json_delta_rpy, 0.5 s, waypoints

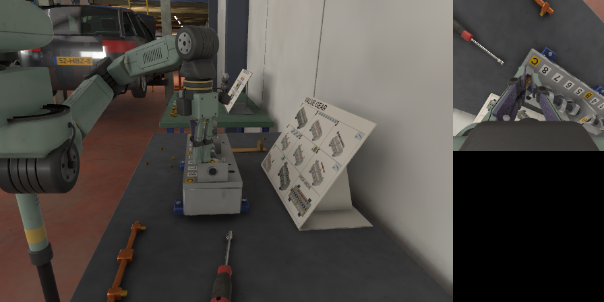R 529 105 178, 0 0 -100, -54 84 0, 9. Base. Camera 538 -560 418, 8 94 -33, 100 -8 2

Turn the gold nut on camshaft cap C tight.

{"arm": {"position": {"x": 0.6, "y": 6.7, "z": 0.9}, "rotation": {"roll": -0.2, "pitch": 0.1, "yaw": -65.5}, "grip": 0.00}, "base": {"forward": -0.1, "left": -0.2, "turn_left": 0.0}}
